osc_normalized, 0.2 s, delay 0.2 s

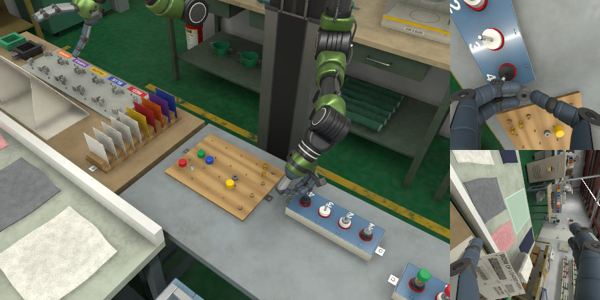R 649 -363 402, 87 -22 -44, 43 -11 90, 126, tips 0 -75 146, 12 74 147, -12 74 147. L 489 360 79, 0 -1 -100, 91 -40 1, 12, tips 0 15 129, 12 -13 131, -12 -14 131. Base. Camera 1138 626 897, -56 -45 -69, -61 79 -1

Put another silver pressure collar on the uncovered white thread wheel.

[0.000, 0.002, 0.001, 0.000, 0.000, 0.000, -1.00, 0.000, 0.000, 0.000, 0.000, 0.000, 0.000, 0.000, 0.000, 0.000, -0.043, 0.124, 0.001, 0.007, -0.004, -0.018, 0.86, 0.000, 0.000, 0.000, 0.000, 0.000, 0.000, 0.000, 0.000, 0.000, 0.000, 0.000, 0.000]
